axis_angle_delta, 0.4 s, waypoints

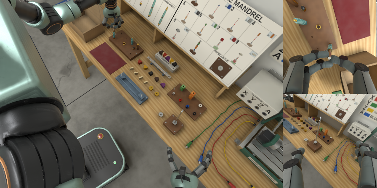R 409 -351 194, 75 55 -36, 66 -65 38, 126, tips 0 -75 146, 12 74 147, -12 74 147. L 510 431 108, 0 4 -100, -97 24 1, 0, tips 0 8 131, 12 -10 132, -12 1 128. Base. Camera 170 -336 927, 27 35 -90, 84 -54 4

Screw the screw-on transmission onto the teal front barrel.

right position: 0.0 0.0 0.0; rotation: -0.58 -0.79 0.20 0.1
left position: -0.4 -0.1 0.4; rotation: 0.01 -0.04 1.00 34.2; thumb: 0.0 -1.4 -0.9; index: 0.0 1.9 -1.3; middle: 0.0 0.5 -0.5
base: 0.0 0.0 0.0
